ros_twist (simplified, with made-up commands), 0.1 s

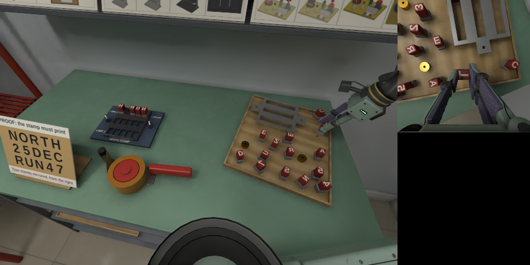R 722 -313 893, 14 30 -94, 92 -40 1, 21. Base. Head 12 49. Camera 231 16 1336, 64 14 -76, 21 -98 0

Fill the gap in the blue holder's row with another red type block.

twist: {linear: {x: -0.005, y: 0.011, z: -0.103}, angular: {x: 0.00, y: 0.00, z: 0.00}}
gripper: {position: 0.015}
cmd_vel: {linear: {x: 0.000, y: 0.000}, angular: {z: 0.00}}
head: {pan: 0.00, tilt: 0.00}
